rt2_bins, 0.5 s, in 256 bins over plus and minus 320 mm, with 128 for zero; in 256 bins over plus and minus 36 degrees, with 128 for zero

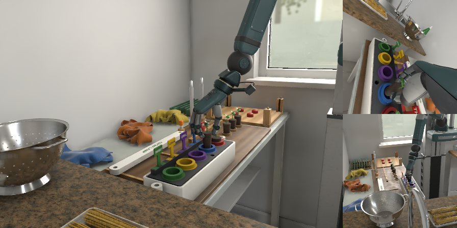R 445 -415 139, -8 -4 -100, 75 -67 -3, 25, tips 15 26 124, 21 65 125, 4 66 125. Base. Camera 1188 -27 427, -79 -56 -26, -57 82 -4

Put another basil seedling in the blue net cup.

0 128 128 117 128 129 128 229 128 128 128 128 128 128 128 128 128 128 128 128
